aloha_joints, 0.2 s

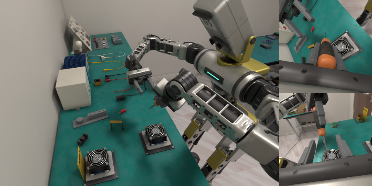R joints 91 64 -91 114 -17 41 -77, 399 -69 241, 0 98 -20, 100 0 0, 50. L joints 101 44 -78 112 -62 68 -83, 388 31 246, 2 -63 -77, -46 68 -57, 29. Torso joints 367. Base. Camera 649 517 694, -28 -76 -59, -93 37 -3
[1.767, 0.775, -1.365, 1.948, -1.090, 1.181, -1.448, 0.26, 1.588, 1.117, -1.584, 1.991, -0.293, 0.717, -1.341, 0.46, 0.367, 0.000, 0.000, 0.000]

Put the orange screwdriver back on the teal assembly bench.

[1.650, 0.830, -1.315, 1.969, -1.065, 1.047, -1.554, 0.00, 1.587, 1.118, -1.585, 1.991, -0.292, 0.718, -1.342, 0.46, 0.367, 0.000, 0.000, 0.000]
